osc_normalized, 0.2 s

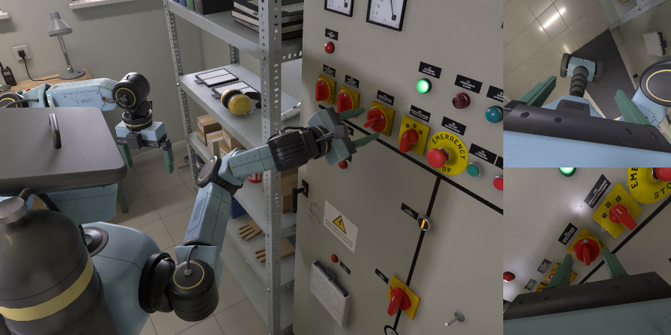R 369 -540 1407, 71 -70 -1, -56 -56 -62, 55. L 292 -12 1271, 0 0 -100, 0 -100 0, 110. Camera -426 -518 1827, 78 25 -57, 27 -96 -4

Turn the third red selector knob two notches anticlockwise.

[0.051, -0.025, 0.000, 0.099, -0.102, -0.001, 0.01, 0.000, 0.000, 0.000, 0.000, 0.000, 0.000, -1.00]
